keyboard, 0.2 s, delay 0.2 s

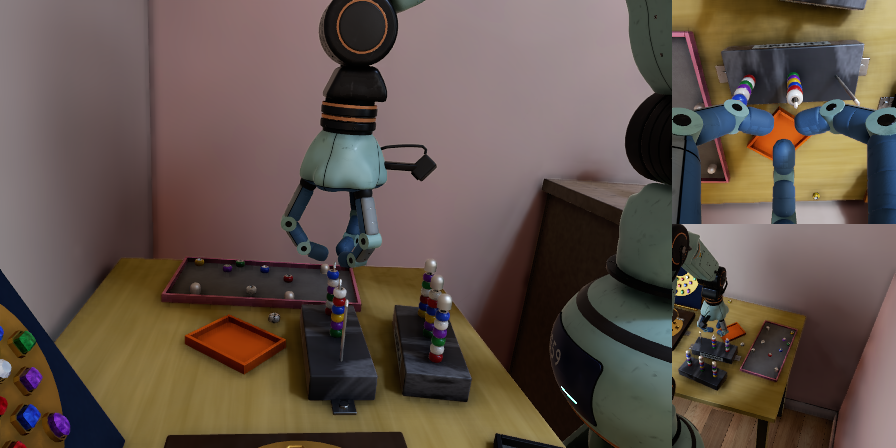R 18 206 536, 1 100 0, -44 0 -90, 19, tips 0 -17 133, 15 9 133, -15 9 133. Base. Camera 1150, 3 29 96, 100 -9 0

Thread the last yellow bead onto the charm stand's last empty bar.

> a32 f3 w33 e8
